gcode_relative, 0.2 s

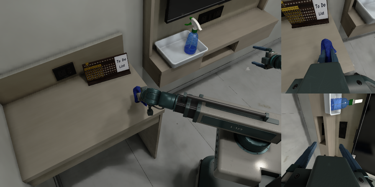R 592 138 161, 73 46 -51, 45 24 86, 79. L 204 702 102, 54 36 -76, 55 -83 0, 17. Camera -484 518 1068, 57 15 -80, 26 -97 0

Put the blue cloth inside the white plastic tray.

T2 G91 G1 X4.2 Y0.9 Z0.3 A0.0 B0.0 C0.0 S8.4
